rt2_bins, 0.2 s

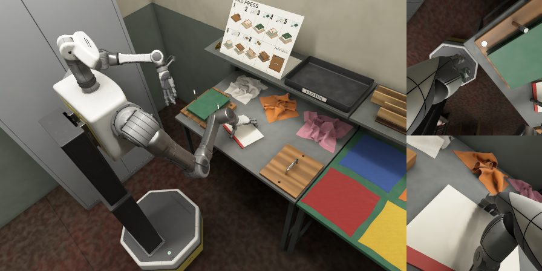R 648 -203 786, 0 0 -100, 95 -30 0, 104, tips 6 -31 123, 25 129 123, 7 130 124, -11 129 122. L 502 146 996, -10 -95 -30, 23 -31 92, 21, tips 30 -105 101, 29 -155 105, 6 -128 133, -19 -157 105. Base. Camera -156 -923 2050, 38 53 -76, 70 -70 -14

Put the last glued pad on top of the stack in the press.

0 129 128 128 128 127 102 0 128 128 128 128 128 128 128 128 128 128 128 128 128 128 128 128 128 128 204 128 128 128 128 128 128 128 128 128 128 128 128 128 128 128
